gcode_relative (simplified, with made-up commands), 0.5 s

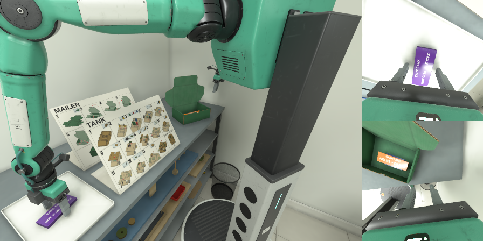R 569 -214 199, 13 8 -99, 61 -80 1, 37. L 95 754 21, 0 0 -100, -67 -74 0, 72. Base. Camera -410 548 547, 80 -40 -45, -43 -90 3

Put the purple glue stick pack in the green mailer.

T2 G91 G1 X0.6 Y0.5 Z-0.1 A0.0 B0.1 C0.0 S64.6
